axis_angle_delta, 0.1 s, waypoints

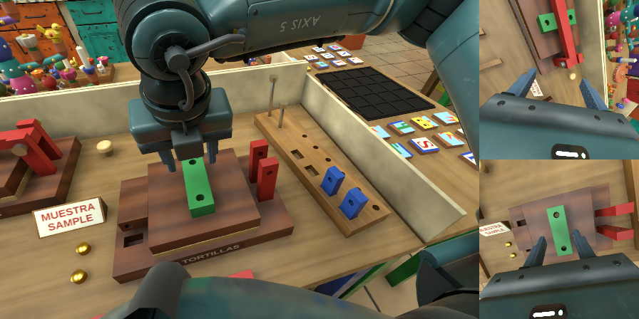R 367 -19 161, 28 1 -96, 1 -100 0, 52. L 454 299 230, 51 9 -86, 77 -50 41, 86. Base. Head -16 46. Camera 107 -23 414, 67 -20 -71, -28 -96 0

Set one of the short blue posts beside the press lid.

right position: 0.0 0.0 1.6; rotation: -0.69 0.47 -0.56 0.1
left position: 0.0 0.0 0.0
base: 0.1 -0.1 0.0
head: 0.3 -0.1
